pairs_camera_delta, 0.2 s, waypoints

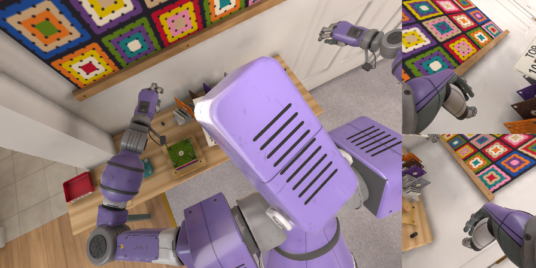R 488 -373 831, -14 -28 95, -86 -44 -26, 12, tips 15 33 125, 24 61 125, 7 60 125, -10 40 66. L -158 -140 789, 10 -36 93, -11 92 37, 21, tips 15 -27 124, 24 -64 126, 6 -64 126, -10 -40 66. Base. Camera 926, -16 -33 -93

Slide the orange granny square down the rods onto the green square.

R: grip=+1 thumb thumb_x=+0 thumb_y=+1 thumb_z=+0 index index_x=+0 index_y=+0 index_z=+0 middle middle_x=+0 middle_y=+0 middle_z=+0 ring ring_x=+0 ring_y=+0 ring_z=-1 | L: position x=+14 y=-5 z=+20 rotation rx=-6.4 ry=+2.4 rz=+6.7 grip=-8 thumb thumb_x=+0 thumb_y=-4 thumb_z=+0 index index_x=+0 index_y=+3 index_z=+0 middle middle_x=+0 middle_y=+3 middle_z=+0 ring ring_x=+0 ring_y=+0 ring_z=+0 | base forward=+0 left=+0 turn_left=+0.0
